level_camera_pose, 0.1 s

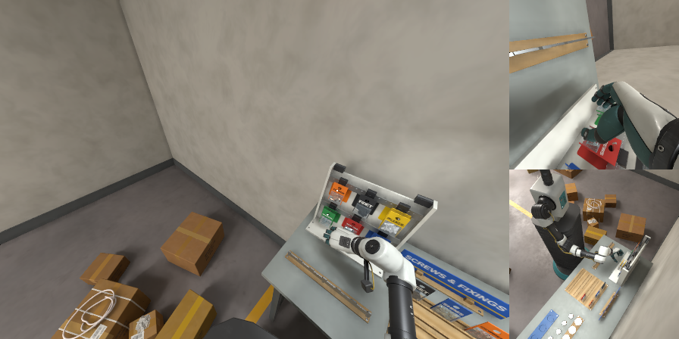R 347 665 380, 42 77 48, -86 17 48, 59, tips 15 10 124, 21 84 125, 4 84 125, -12 84 121, -28 87 109. Base. Camera 751, 0 60 80, 100 0 0
R587666345542577548414517548059t500500500i500500500m500500500r500500500l500500500 B500500500

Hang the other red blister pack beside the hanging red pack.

R594667333542577547414517548060
